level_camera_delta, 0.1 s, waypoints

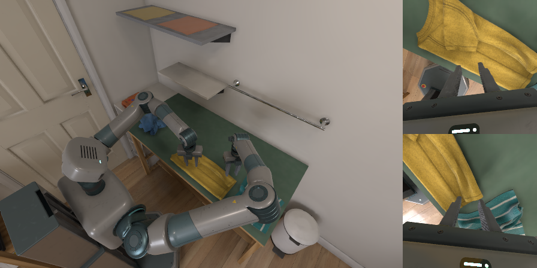R 186 896 536, -5 99 -9, 99 6 15, 44. L -42 898 597, 4 100 7, 99 -4 -10, 44. Base. Camera 995, 1 73 68, 100 -2 0

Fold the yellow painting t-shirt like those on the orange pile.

R515500505496528500503 L520500470503516499503 B500500500
